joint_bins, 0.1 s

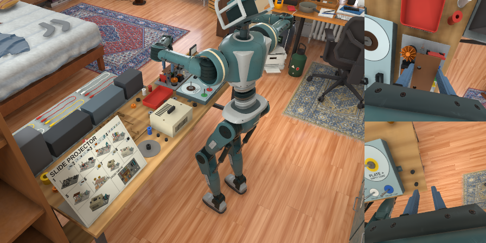R joints 75 85 -82 101 -93 84 1, 390 -473 152, 0 0 -100, 26 -96 0, 31. L joints 90 15 -106 69 95 -75 -21, 544 66 113, 0 0 -100, 96 27 0, 55. Torso joints 447. Base. Camera -797 1195 1201, 55 -51 -67, -69 -73 -1

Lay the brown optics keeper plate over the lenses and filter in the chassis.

128 128 128 128 128 128 128 71 127 128 128 127 127 129 129 106 128 128 128 128
